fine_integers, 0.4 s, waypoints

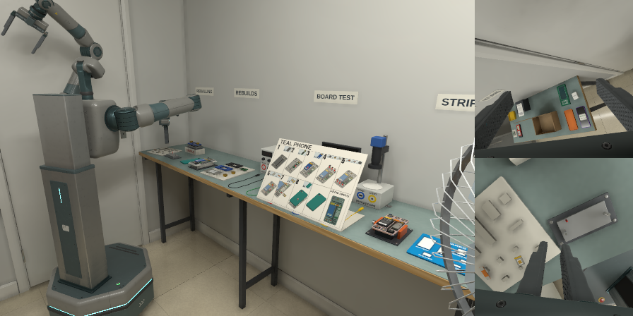R 608 -95 924, -1 0 -100, -87 -49 1, 21. L -22 336 1539, -19 64 -75, 64 -49 -59, 128. Base. Camera -1104 -1292 1345, 90 34 -26, 36 -93 0
60850,-9538,92358,27071,-15782,-69,2100,-2182,33565,153898,-22319,-9203,-927,12800,0,0,0

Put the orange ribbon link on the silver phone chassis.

66756,3236,89755,29282,-11306,-6,2100,-2182,33629,153875,-22322,-9205,-920,12800,-1,13,1
